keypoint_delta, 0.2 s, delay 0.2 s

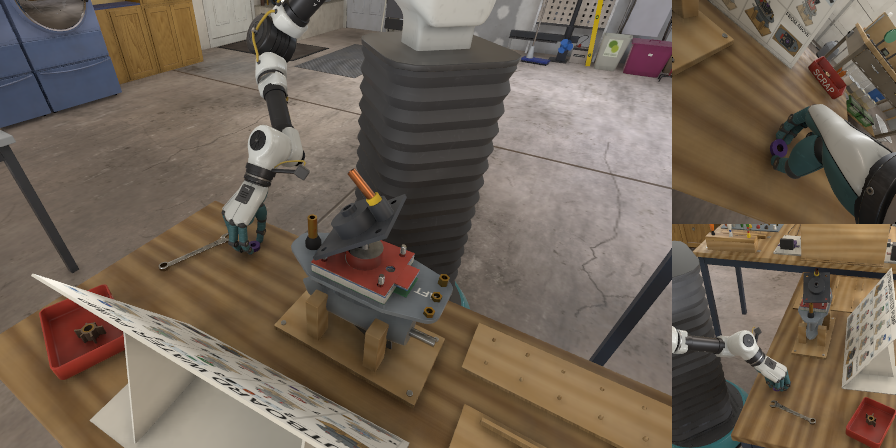R -183 547 641, 0 100 0, -53 0 -85, 25, tips 15 25 125, 24 65 125, 6 65 125, -10 40 66, -22 40 59. Base. Camera 562, 1 61 79, 100 -1 0

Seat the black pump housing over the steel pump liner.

R500502501490500484508499514t501512497i500493499m500493498r500500495l501500497 B500500500
